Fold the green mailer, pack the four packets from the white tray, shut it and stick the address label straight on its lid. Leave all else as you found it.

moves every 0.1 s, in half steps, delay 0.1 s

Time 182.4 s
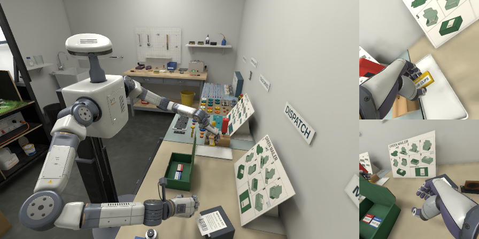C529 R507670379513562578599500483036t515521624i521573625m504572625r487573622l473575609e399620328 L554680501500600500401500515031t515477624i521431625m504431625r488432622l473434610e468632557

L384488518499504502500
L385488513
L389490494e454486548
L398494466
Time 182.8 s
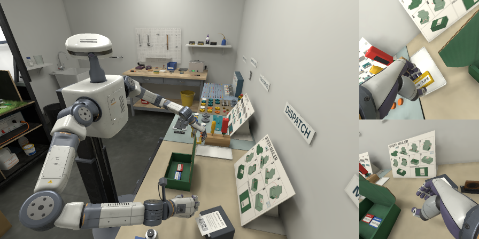C529 R507670379513562578599500483036t515521624i521573625m504572625r487573622l473575609e399620328 L531677504500600500401500517031t515477624i521431625m504431625r488432622l473434610e455630571

L404496441
L409496424
L415498416
L429498409
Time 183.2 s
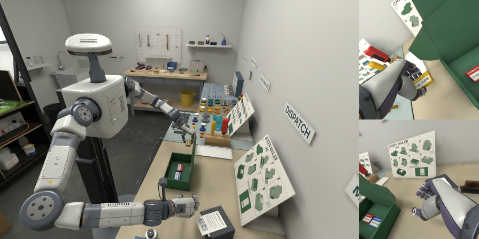C529 R507670379513562578599500483036t515521624i521573625m504572625r487573622l473575609e399620328 L510676490500600500401500517031t515477624i521431625m504431625r488432622l473434610e451636570

L447500400
L467502390e532550404
L477510388e533544397
L483522392
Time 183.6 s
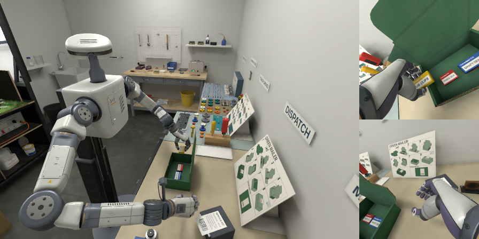C529 R507670379513562578599500483036t515521624i521573625m504572625r487573622l473575609e400619328 L502676472500600500401500517031t515477624i521431625m504431625r488432622l473434610e454644557

L485544416
L492568447
L496580475
L499574492
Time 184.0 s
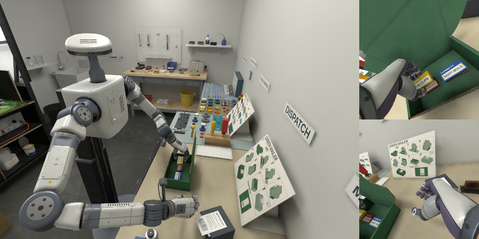C529 R507670379513562578599500483036t515521624i521573625m504572625r487573622l473575609e400619328 L500686457499600500401499517031t515477624i521431625m504431625r488432622l473434610e456651542

L498554499
L500532500e495502504
L500514500
hold
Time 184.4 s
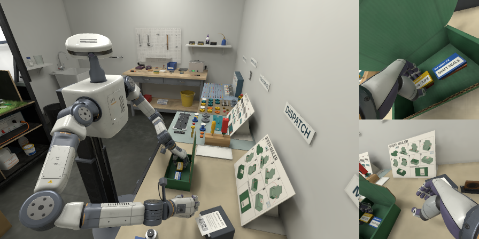C529 R507670379513562578599500483036t515521624i521573625m504572625r487573622l473575609e400619328 L500696456499600500402499517031t515477624i521431625m504431625r488432622l473434610e452653541

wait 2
Lt500494499i500503500m500502500
Lt499500500i500501500m500501500r500501500
Lt500502500i500498500m500498500r500498500l500498500
Lt500504500i500496500m500495500r500495500l500495500
Li500495500r500495500l500495500
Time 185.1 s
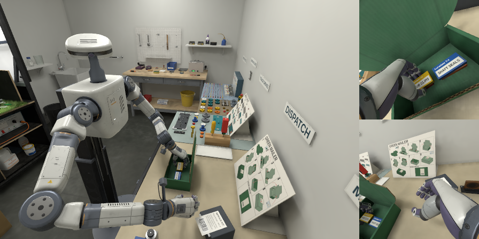C529 R507670379513562578599500483036t515521624i521573625m504572625r487573622l473575609e399619328 L500696456499600500402499517034t515479624i521430625m504431625r488432622l473433610e453653541

Lt500503500i500497500
Lt500501500m500498500r500496500l500492500
Li500499500
hold
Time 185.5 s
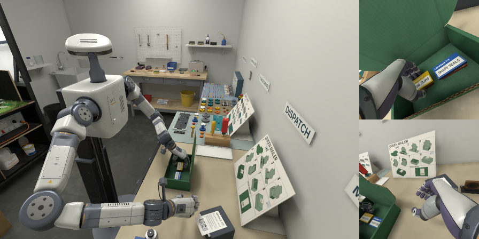C529 R507670379513562578599500483036t515521624i521573625m504572625r487573622l473575609e399619328 L500696456499600500402499517042t515482624i522425625m504425625r488425622l473425610e453653541

Lm500499500
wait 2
R500496500 L500496500
R500484500e500484500 L500484500e501484498
R500466500e500466500 L500466500e503466500
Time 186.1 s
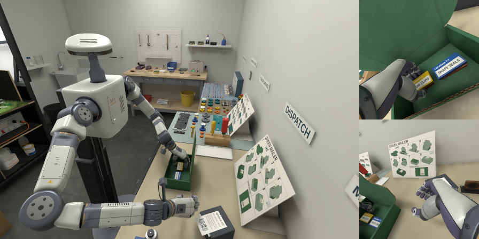C529 R507670379513562578599500483036t515521624i521573625m504572625r487573622l473575609e399619328 L500696456499600500402499517043t515482624i522425625m504424625r488424622l473422610e453653541

R500450500e500452500 L500450500e503454500
R500444500e500448497 L499444502e503452500
R500448500e498450499 L500448500e501454498
R500454500e500454500 L500454500e500454500
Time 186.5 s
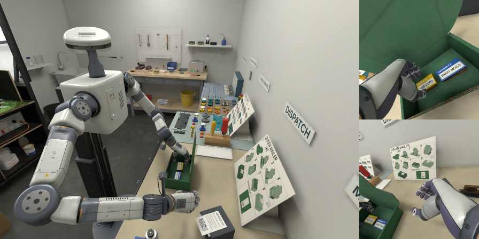C529 R507660379513562578599500483036t515521624i521573625m504572625r487573622l473575609e399609328 L500686456499600500401499517043t515482624i522425625m504424625r488424622l473422610e453643541

R500456500e500456500 L500456500e498456499
R500458500e500458500 L500458500e500456500
R500468500e500464503 L500468500e498458499
R500484500e501480506 Le498472499
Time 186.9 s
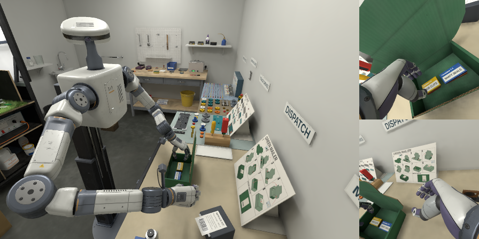C529 R507652379513562578599500483036t515521624i521573625m504572625r487573622l473575609e399602328 L500678456499600500401499517043t515482624i522425625m504424625r488424622l473422610e453636541

Re500494503
hold
hold
L500498500
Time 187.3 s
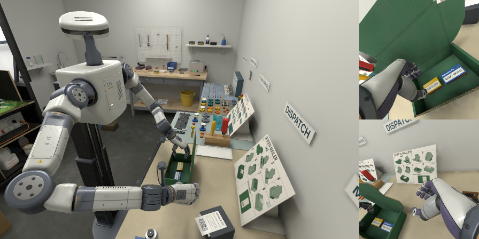C529 R507651379513562578599500483036t515521624i521573625m504572625r487573622l473575609e400600328 L500676456499600500402499517043t515482624i522425625m504424625r488424622l473422610e453633541

hold
L501494508497500500500
L504488521494500501500
L510482547483500502500
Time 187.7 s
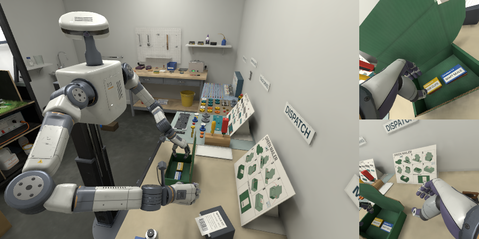C529 R507650379513562578599500483036t515521624i521573625m504572625r487573622l473575609e399600328 L500675457499600499402499517043t515482624i522425625m504424625r488424622l473422610e453633542

L513476575472500504500
L517472598465500506500
L517470603462500507500
L521470601460500507500e463414622
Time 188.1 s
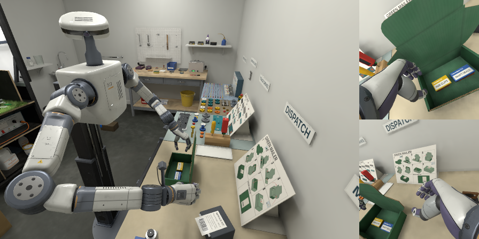C529 R507650379513562578599500483036t515521624i521573625m504572625r487573622l473575609e399600328 L503671471496598480402500518043t515482624i522425625m504424625r488424622l473422610e448627559

L526470592460500507500
L536468572460500507500
L549466552460500507500
L559464534460500507500
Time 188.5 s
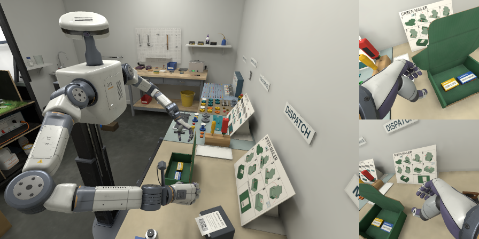C529 R507650379513562578599500483036t515521624i521573625m504572625r487573622l473575609e399600328 L508664487492589455402500518043t515482624i522425625m504424625r488424622l473422610e441610580

L565464524462500507500
R502502504 L564466518464500508500
R503502512 L558470516465500506500
R504504521 L551472516469498504500e509500494
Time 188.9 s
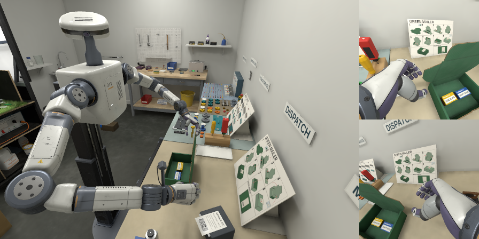C529 R507651379513562578599500483036t515521624i521573625m504572625r487573622l473575609e400600328 L520657491488574434402500518043t515482624i522425625m504424625r488424622l473422610e446600584

R510506537 L540478513476498505500
R512508551 L527484508482500504500
R511506548 L516490505489500502500
R508504536
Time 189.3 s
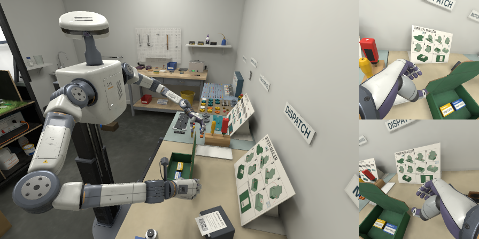C529 R509652387513562578599500483036t515521624i521573625m504572625r487573622l473575609e403601329 L528652493486563423402500518043t515482624i522425625m504424625r488424622l473422610e447602583

R505502516500502500500
hold
hold
hold
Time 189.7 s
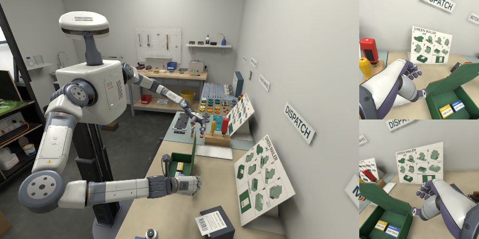C529 R510652390514562578598500483036t515521624i521573625m504572625r487573622l473575609e405601330 L528652493487562423402500517043t515482624i522425625m504424625r488424622l473422610e446603582

hold
R501502508t500505500i500496500m500495500r500495500l500496500 L499502492t500495500i499505500m500505500r500506500l500508499
R503504520 L496504482
R506508535i500496500l500496500e520500503 L494508465t500495500i500505500m500505500r500506500l500503500
R509510544t500503499i500499500l500497500e528502506 L490510453t500496500i500504500m500505500r500504500l500502500
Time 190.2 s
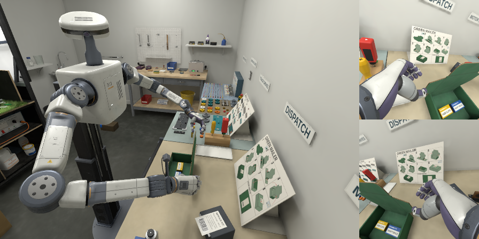C529 R510653392514562578598500483030t515525624i521570625m504569625r487569622l473572609e406601330 L528652492487562423402500517036t515479624i521428625m504428625r488428622l473428609e447603582

R510512553t501511497i500495499m500497499e530506510 L491510446t500496500i500503500
R510510550t500503500i500499500m500499500l500499500e526512512 L491510448m500501500e522504484
R507508540t501508498i500496499m500497499 L491508458m500501500
R505506526t500494502i500501501m500501501 L493506472500498500500t500497500i500502500m500501500
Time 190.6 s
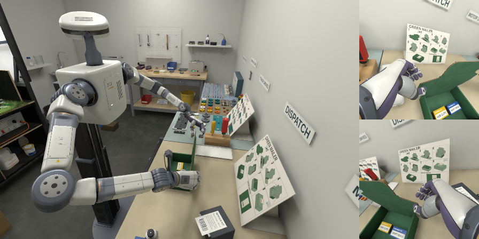C529 R512655401514561578598500483019t515532623i521566625m504566625r487568622l473570609e411602332 L526655482487562423402500517027t516474624i521432625m504432625r488432622l472430609e451604579

R502504514m500501500 L497504488t499500500i500501500m500501500
Ri500502501
Rm500501500 Li500499500
L500500500
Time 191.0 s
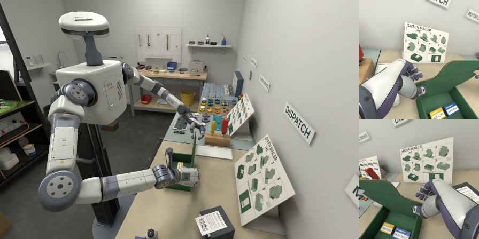C529 R512656405514562578598500483024t515527624i521567626m504567625r487568622l473570609e412605333 L525655478487562423401500517025t515473624i521433625m504433625r488432622l472430609e452606577

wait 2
Rt500506500i500494500m500495500r500495500l500495500 Lt500495500i500505500m500505500r500506500l500505500
hold
Rt500506500i500494500m500495500r500495500l500495500 Lt500495500i500505500m500505500r500506500l500505500
Rt500505500i500494500m500495500r500495500l500494500 Lt500496500i500505500m500505500r500506500l500505500
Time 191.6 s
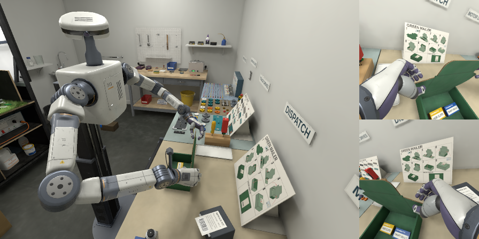C529 R512656405514562578598500483016t515532625i521562626m504563625r487564622l473565610e412605333 L525655478487562423401500516018t515470624i521437625m504437625r488437622l472434609e452606577

Rt500505500i500494500m500495500r500495500l500494500 Lt500496500i500505500m500505500r500506500l500505500
Rt500505500i500494500m500495500r500495500l500494500 Lt500496500i500505500m500505500r500506499l500505500
Rt500505500i500493500m500495500r500494500l500494500 Lt500496500i500505500m500505500r500506499l500505500
Rt499506500m500495500r500494500l500494500 Lt500495500i500505500m500505500r500506500l500505500
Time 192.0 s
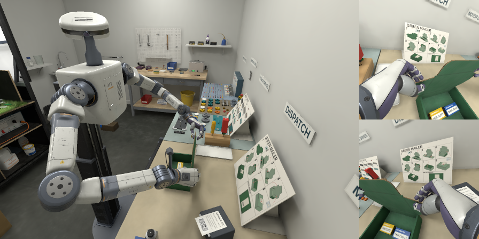C529 R512656405514562578598500483006t516536625i521556626m504558625r487559622l473559610e412605333 L525655478487562423401500516009t515466624i521442626m504442625r488444622l472439609e452606577

Ri500496499m500495500r500494500 Lt500495500i500506500m500506500r500504500l500505500
Rt500505498i500495498m500499499r500492500l500493500 Lt500495500i500505500r500501500l500505500
Rt501509497i500493498m500499499 Lt500497499i500502499m500501499r500501499l500506500
Rt501514494i499492497m500499498r501497499 Lt501492497i500503498r500502499
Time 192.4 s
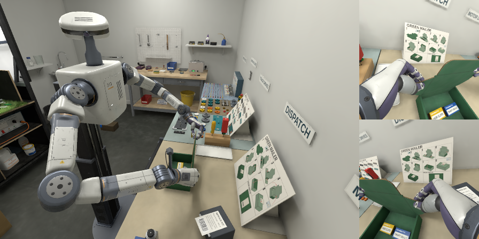C529 R512656405514562578598500483000t515538626i521553626m504553626r487552622l473553610e412605333 L525655478487562423401500516000t515463625i521447626m504448626r487448622l472446609e452606577

R500500500r501497498 Lt501488495i500505497m501502498
Rm500499499 Li500503497
R496500502502504501500r500497499 L497502500500498500500t501486496i499505498m500504499l501501500
R490500503502508501500t501513496 L492502501500492500500i499506497m500504499
